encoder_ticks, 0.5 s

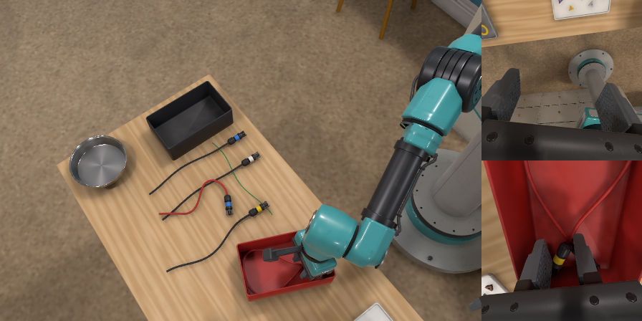R joints -33 82 44 -25 57 42, 770 209 49, 19 4 -98, 5 -100 -3, 30. L joints 8 20 92 -22 67 1, 573 464 318, 0 0 -100, 0 -100 0, 94. Camera 943 425 1084, -10 -44 -89, -95 31 -5
1673,2982,2547,1765,2695,2531,30,2139,2276,3096,1801,2805,2054,94

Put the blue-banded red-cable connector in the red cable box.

1673,2897,2593,1783,2684,2393,37,2138,2277,3095,1801,2805,2054,94
